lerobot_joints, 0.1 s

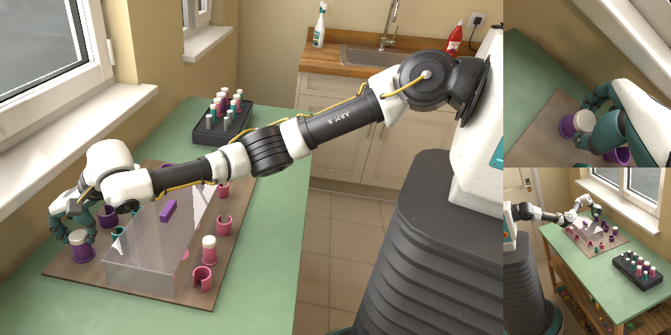R joints 28 50 56 17 -66 46, 438 -724 68, -1 0 -100, 41 -91 0, 36, tips 15 20 125, 24 70 126, 7 71 125, -10 40 66, -21 39 60. Torso joints 378. Base. Camera 707 -149 616, -72 -42 -55, -52 85 5
{"j1.pos": 28.4, "j2.pos": 49.6, "j3.pos": 56.5, "j4.pos": 16.8, "j5.pos": -66.4, "j6.pos": 45.7, "grip.pos": 37, "thumb_x.pos": 14.9, "thumb_y.pos": 20.1, "thumb_z.pos": 124.5, "index_x.pos": 23.5, "index_y.pos": 70.2, "index_z.pos": 126.0, "middle_x.pos": 6.5, "middle_y.pos": 71.3, "middle_z.pos": 125.3, "ring_x.pos": -9.9, "ring_y.pos": 40.4, "ring_z.pos": 66.2, "little_x.pos": -21.4, "little_y.pos": 38.9, "little_z.pos": 59.8, "t1.pos": 377.8, "forward.pos": 0.0, "left.pos": 0.0, "turn_left.pos": 0.0}

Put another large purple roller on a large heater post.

{"j1.pos": 28.3, "j2.pos": 49.7, "j3.pos": 56.6, "j4.pos": 16.8, "j5.pos": -66.4, "j6.pos": 45.8, "grip.pos": 19, "thumb_x.pos": 14.9, "thumb_y.pos": 22.0, "thumb_z.pos": 124.0, "index_x.pos": 23.5, "index_y.pos": 65.4, "index_z.pos": 125.4, "middle_x.pos": 6.5, "middle_y.pos": 66.3, "middle_z.pos": 125.3, "ring_x.pos": -10.0, "ring_y.pos": 40.1, "ring_z.pos": 65.7, "little_x.pos": -20.9, "little_y.pos": 39.0, "little_z.pos": 59.1, "t1.pos": 377.8, "forward.pos": -0.1, "left.pos": 0.0, "turn_left.pos": 0.0}
